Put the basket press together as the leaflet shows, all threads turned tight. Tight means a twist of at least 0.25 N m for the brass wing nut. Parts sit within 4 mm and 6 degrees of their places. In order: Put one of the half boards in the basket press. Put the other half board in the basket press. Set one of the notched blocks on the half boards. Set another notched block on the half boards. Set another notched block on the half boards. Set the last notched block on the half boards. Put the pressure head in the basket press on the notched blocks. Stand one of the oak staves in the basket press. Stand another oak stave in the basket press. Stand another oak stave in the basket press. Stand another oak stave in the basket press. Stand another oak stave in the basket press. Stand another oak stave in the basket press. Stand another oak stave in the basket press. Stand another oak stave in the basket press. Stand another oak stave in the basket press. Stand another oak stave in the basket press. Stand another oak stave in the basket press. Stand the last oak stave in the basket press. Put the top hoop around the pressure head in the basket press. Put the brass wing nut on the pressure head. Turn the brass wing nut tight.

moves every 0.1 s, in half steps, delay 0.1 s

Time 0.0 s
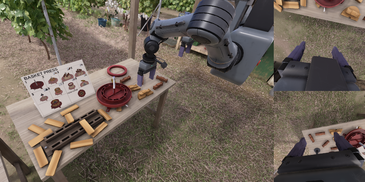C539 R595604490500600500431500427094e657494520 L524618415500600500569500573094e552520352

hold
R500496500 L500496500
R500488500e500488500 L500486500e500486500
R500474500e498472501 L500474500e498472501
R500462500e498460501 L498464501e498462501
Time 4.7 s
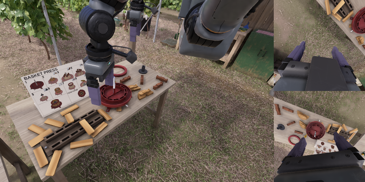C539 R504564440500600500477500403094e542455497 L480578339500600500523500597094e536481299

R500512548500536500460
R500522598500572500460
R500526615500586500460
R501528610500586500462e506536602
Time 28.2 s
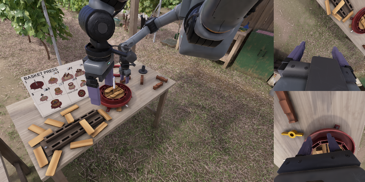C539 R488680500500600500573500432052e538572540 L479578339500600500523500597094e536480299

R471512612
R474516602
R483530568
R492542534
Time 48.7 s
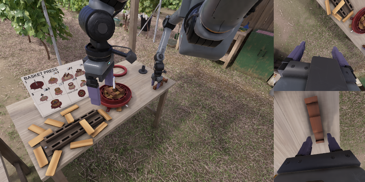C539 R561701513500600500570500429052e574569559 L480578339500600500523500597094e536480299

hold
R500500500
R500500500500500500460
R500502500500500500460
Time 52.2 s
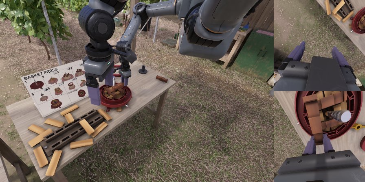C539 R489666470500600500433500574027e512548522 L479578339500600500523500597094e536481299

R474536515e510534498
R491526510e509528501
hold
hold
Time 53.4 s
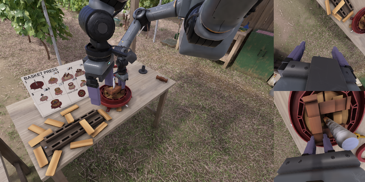C539 R485675472500600500427500568027e513555519 L480578339500600500523500597094e536480299

R500510500
hold
hold
R500500500
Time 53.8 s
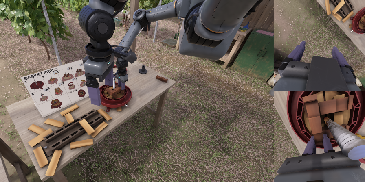C539 R485677471500600500427500568027e513556518 L480578339500600500523500597094e536480299

R500500500500500500510
R500500500500500500509
hold
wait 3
R500496500
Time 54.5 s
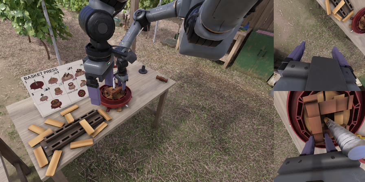C539 R485677471500600500427500568036e513556518 L480578339500600500523500597094e536480299

R503468501500502500500
R509442507500504500500
R538456528500514500500
R570490549500526500516
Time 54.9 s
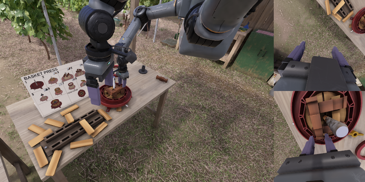C539 R486669473499600500429500570036e513552521 L479578339500600500523500597094e536480299

R593512561500532500500
R597518566500534500500
R595518566499534498500
R597518566499534498500
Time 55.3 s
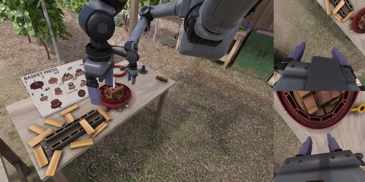C539 R506671487499600500448500585052e524553538 L479578339500600500523500597094e536480299

R597518566500534500500e590516571
R597518566500534500500e597514566
R597518566500534500500e596504557
R595516566500534500500e609502554
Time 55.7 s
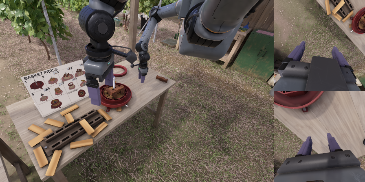C539 R527675501500600500472500596052e543555554 L480578339500600500523500597094e536481299

R597514566500534500500e616496549
R598512567500534500500
R595512566500534500500e609480532
R595510566500534500500e608476524
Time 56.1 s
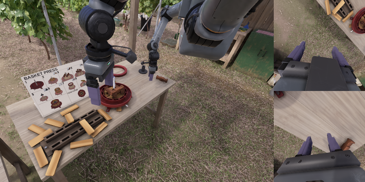C539 R548678516500600500498500600052e567553565 L480578339500600500523500597094e536480299

R598508567500536500500
R595508566500536500500
R597510566500534500500
R597510566500534500500
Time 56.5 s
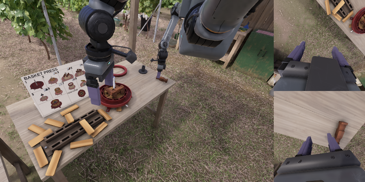C539 R570680531500600500525500597052e588547569 L479578339500600500523500597094e536481299

R595510566500534500500
R586514559500530500500
R557530539500520500500
R529542518500510500500e496528495
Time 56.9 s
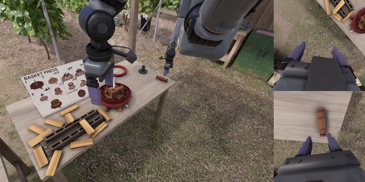C539 R589683545500600500547500588052e599541569 L480578339500600500523500597094e536481299

R509530505500504500500
hold
hold
hold
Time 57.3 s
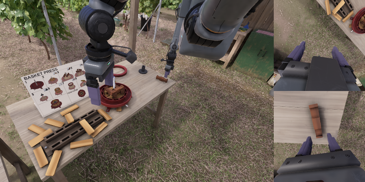C539 R591688547500600500550500587052e598546568 L480578339500600500523500597094e536480299

hold
hold
R503524497500502500500
R503548492
R502548490
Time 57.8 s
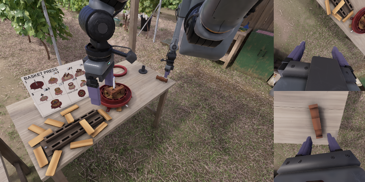C539 R592690547500600500551500586052e597548568 L480578339500600500523500597094e536480299

R501538497
R503534501
R500530500
R500518500
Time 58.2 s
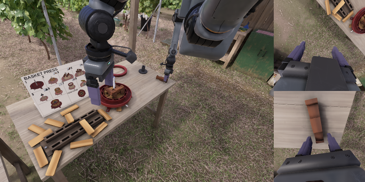C539 R592700546500600500551500586052e593557566 L480578339500600500523500597094e536480299

hold
hold
R500500500501500502460
R500500500501500502460
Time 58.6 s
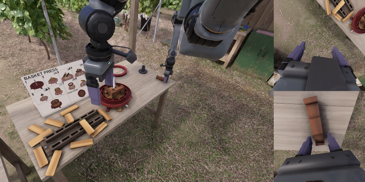C539 R592702546500600500551500586052e592559565 L480578339500600500523500597094e536481299

R502500499500500500460
hold
hold
R498500501500500500460
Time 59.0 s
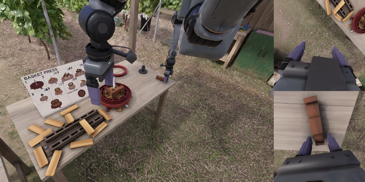C539 R592702545500600500551500586045e592559565 L480578339500600500523500597094e536481299

R498500501500500500469
hold
hold
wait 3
R491468495500498500500
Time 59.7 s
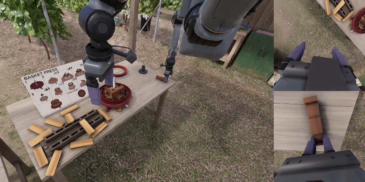C539 R592702546500600500551500586027e592559565 L480578339500600500523500597094e536481299

R478440488500494500500
R445442478500484500500
R412458461500472500500
R395466451500468500500
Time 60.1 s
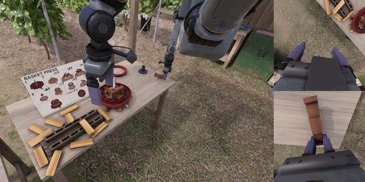C539 R584692542500600500543500590027e594551567 L480578339500600500523500597094e536481299

R396468453500468500500e460502502
R398468454499468498500e450508499
R396468453500468500500e446512496
R397468452500468500500
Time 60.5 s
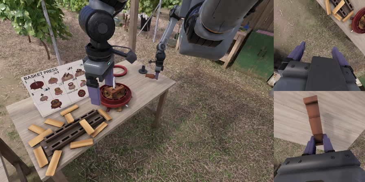C539 R561684531500600500519500598027e586551568 L479578339500600500523500597094e536480299

R397468452500468500500
R396468453500468500500
R396470453500468500500
R396474453500468500500
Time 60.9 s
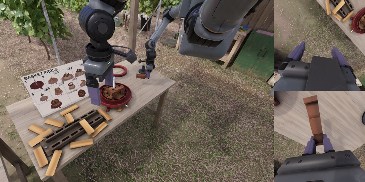C539 R538677520500600500494500600027e572555565 L480578339500600500523500597094e536481299

R395476451500468500500e408510467
R395478451500466500500
R393480452500466500500
R393482452500468500500
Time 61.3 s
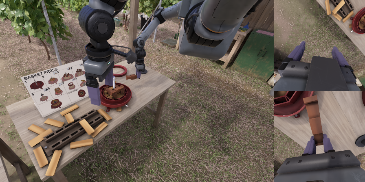C539 R515672509500600500469500595027e553557558 L479578339500600500523500597094e536480299

R393484452500468500500
R392482450500466500500
R395482451500466500500
R395482451500468500500
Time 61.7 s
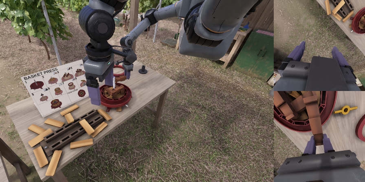C539 R491668498500600500446500584027e534558545 L480578339500600500523500597094e536480299

R397484452501468502500
R417494457501474502500
R444508465500480500500
R478524474
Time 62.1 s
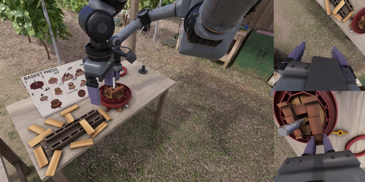C539 R471666487500600500429500570027e519557529 L479578339500600500523500597094e536480299

R503534481499496503500
R511526491
hold
hold
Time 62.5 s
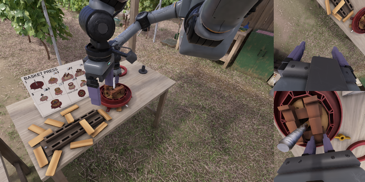C539 R471672484500600500426500568027e518560523 L480578339500600500523500597094e536480299

hold
hold
R504504498499502498500
R505512496
R505516496
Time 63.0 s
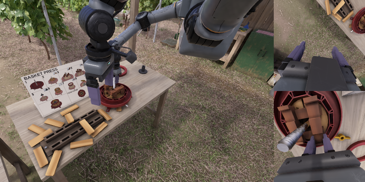C539 R471672484500600500427500568027e518561523 L480578339500600500523500597094e536480299

R502518499
R500518500
R500518500
hold
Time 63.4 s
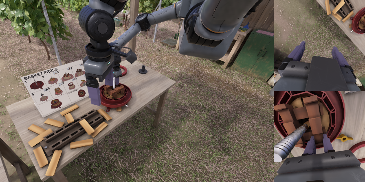C539 R472676483501600500427501568027e518563521 L480578339500600500523500597094e536480299

hold
R500502500
hold
R500502500500500500510
R500502500500500500509
hold
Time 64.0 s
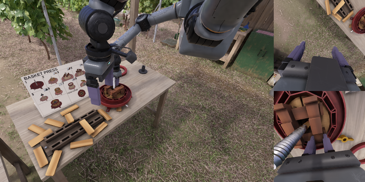C539 R472677484500600500427500568027e518564520 L480578339500600500523500597094e536480299

hold
hold
hold
R500494500
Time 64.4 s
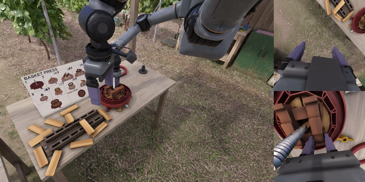C539 R472677483500600500427500568036e518564520 L480578339500600500523500597094e536480299

R502466504
R507440512
R526452546500496500500
R548484578500494500524
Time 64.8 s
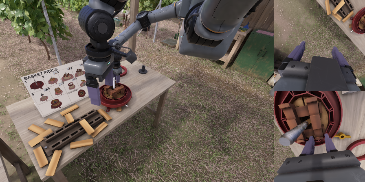C539 R473669486500600500427500568036e518560525 L479578339500600500523500597094e536480299

R561504598499494498500
R562506602499492498500e556478576
R562508602500490500500e561476572
R563508604500492500500
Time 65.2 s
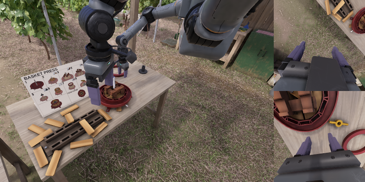C539 R485669507501600500423500564060e529555542 L479578339500600500523500597094e536481299

R564508606500492500500
R560508603500492500500
R562510602500492500500
R563510604500492500500
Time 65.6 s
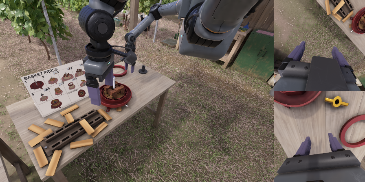C539 R499671530500600500419500559060e544551556 L479578339500600500523500597094e536481299

R565508603500492500500
R563508604500492500500
R563508604500492500500
R561508604500492500500
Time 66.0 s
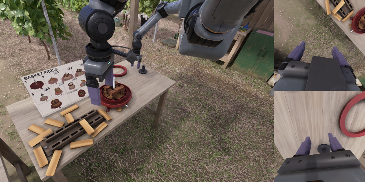C539 R513673553500600500416500554060e559547564 L480578339500600500523500597094e536481299

R561508604500492500500
R562508602500492500500e537488511
R562510600500494500500e531492507
R555512594501494502500e521502504
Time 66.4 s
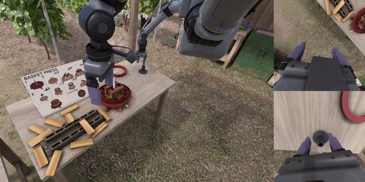C539 R526675577500600500412501548060e569545568 L480578339500600500523500597094e536480299

R540530564
R519542531502496499500
R503532507
R501510502500500500500
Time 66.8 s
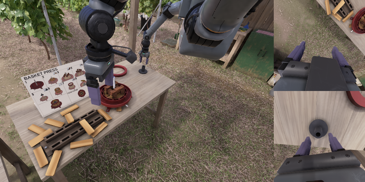C539 R533681588500600500411500545060e570548567 L480578339500600500523500597094e536480299

R501500502
hold
R498504496
R505524496
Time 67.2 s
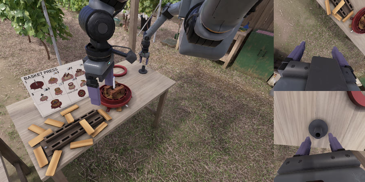C539 R533682589500600500411500545060e569549566 L479578339500600500523500597094e536480299

R508544494
R506546493501502502500
R501538497
R501534502
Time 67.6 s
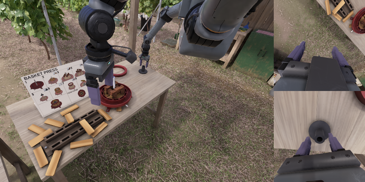C539 R535690588500600500411500546060e567555564 L480578339500600500523500597094e536480299

R498530501
R500518500
hold
R501500502
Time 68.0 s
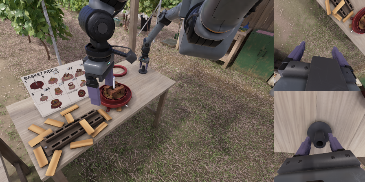C539 R535696588500600500411500546060e564560561 L479578339500600500523500597094e536480299

R498500501500500500460
R499500498500500500460
R500502500500500500460
hold
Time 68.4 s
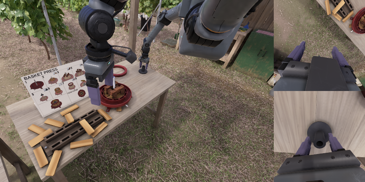C539 R535696588499600500411499546060e564561561 L480578339500600500523500597094e536480299

hold
R500500500500500500460
R500500500500500500461
hold
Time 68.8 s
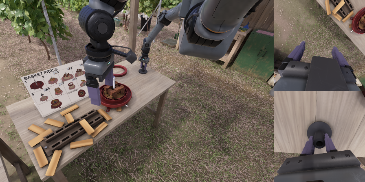C539 R535696588500600500411500546036e564561561 L479578339500600500523500597094e536480299

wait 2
R496464491
R489430479
R470416459500504500500
R455418430500506500500
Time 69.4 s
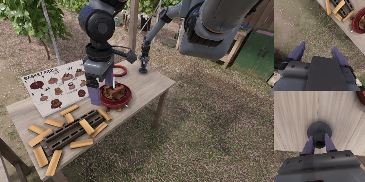C539 R534689585500600500411500546036e567554564 L480578339500600500523500597094e536480299

R446422412498506501500
R448426413498506501500
R449428415500506500500
R448428413500504500500
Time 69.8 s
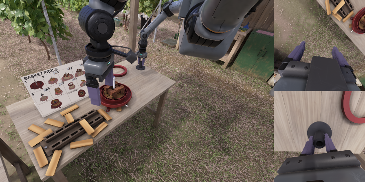C539 R524673568500600500414500550036e570544568 L480578339500600500523500597094e536480299

R446428412498504501500e473480498
R446428412498506501500e468480496
R448428413500506500500e463480494
R450430412500506500500
